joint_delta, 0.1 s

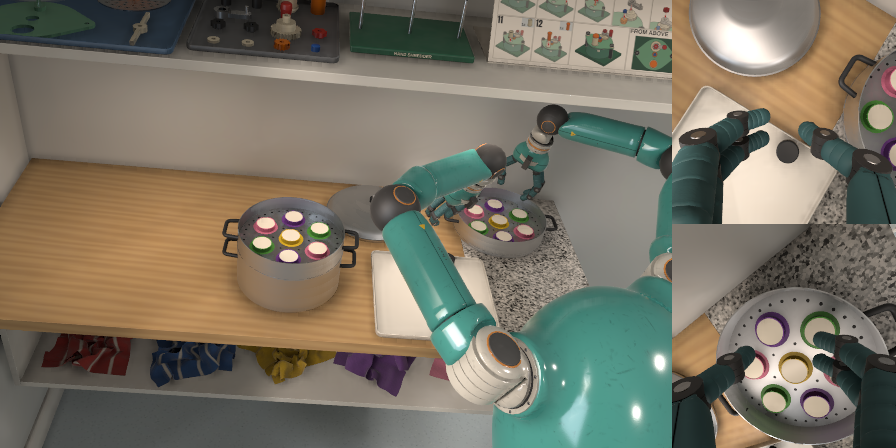R joints 128 80 -99 87 -78 75 2, 609 -341 111, 22 -1 -97, -85 -50 -19, 53, tips 0 -36 146, 12 35 147, -12 35 147. L joints 132 33 -83 86 -96 83 -8, 563 -66 130, 42 0 -91, -2 -100 0, 26, tips 0 22 145, 12 -21 146, -12 -21 146. Torso joints 390. Base. Camera -405 895 1097, 65 -45 -61, -50 -86 10

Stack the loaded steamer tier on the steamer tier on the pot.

R481556513554467466329501t500500500i500500500m500500500 L496431494427488489496499t500500500i500500500m500500500
